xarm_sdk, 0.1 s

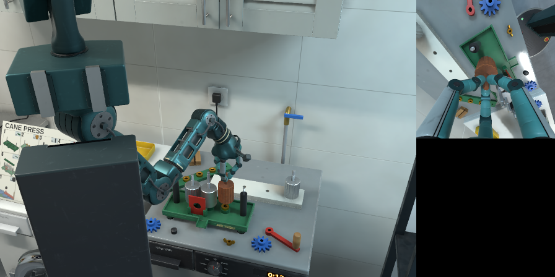R 349 -384 1036, 0 0 -100, -3 100 0, 3, tips 0 -9 152, 10 6 152, -9 5 152. Base. Camera -782 -109 1929, 83 -16 -54, -20 -98 -2
arm.set_servo_cartesian([349.1, -384.1, 1035.6, -179.8, -0.1, -178.4])
arm.set_gripper_position(19)
arm.move_thumb(0.0, -8.9, 152.2)
arm.move_index(9.5, 5.5, 151.8)
arm.move_middle(-8.5, 4.9, 152.5)
base.move(0.0, 0.0, 0.0)

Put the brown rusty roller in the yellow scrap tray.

arm.set_servo_cartesian([368.7, -397.2, 1041.7, -179.8, -0.1, -178.4])
arm.set_gripper_position(213)
arm.move_thumb(0.0, 20.9, 130.2)
arm.move_index(-24.3, -14.4, 120.0)
arm.move_middle(27.3, -16.0, 118.5)
base.move(0.1, 0.0, 0.0)
